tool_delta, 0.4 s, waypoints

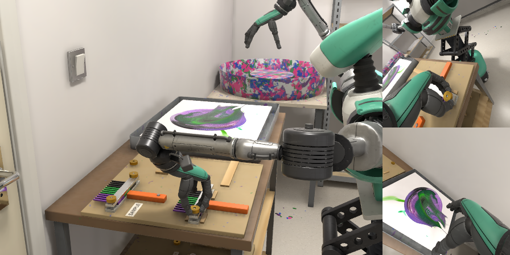R 270 244 1681, 0 100 0, -96 0 26, 96, tips 15 -12 123, 21 106 124, 4 106 125, -13 107 122, -28 104 102. L 6 528 952, 0 100 0, -80 0 -60, 17, tips 16 -30 124, 24 -62 125, 6 -63 125, -10 -42 56, -22 -42 51. Base. Camera 577, 0 32 95, 100 0 0

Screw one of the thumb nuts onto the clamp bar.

R500500500 L499499499500502602485t499487496i498506498m500507497r500500500l501501501 B500500500
